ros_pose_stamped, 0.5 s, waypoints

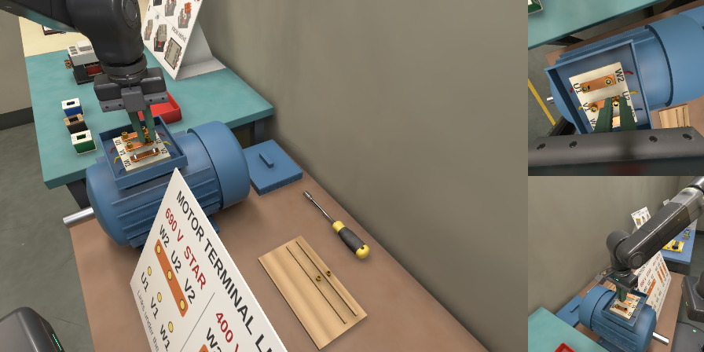R 469 227 258, 0 0 -100, 89 -45 0, 9. Base. Camera 270 -278 629, 52 49 -70, 69 -72 1
pose: {position: {x: 0.4692, y: 0.2270, z: 0.2582}, orientation: {x: -0.852, y: -0.523, z: 0.000, w: 0.001}}
gripper: {position: 0.0092}
base: {forward: 0.0000, left: 0.0000, turn_left: 0.000}

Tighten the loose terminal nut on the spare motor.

pose: {position: {x: 0.4691, y: 0.2264, z: 0.2578}, orientation: {x: -0.915, y: -0.403, z: -0.001, w: 0.000}}
gripper: {position: 0.0242}
base: {forward: -0.0001, left: 0.0000, turn_left: 0.000}
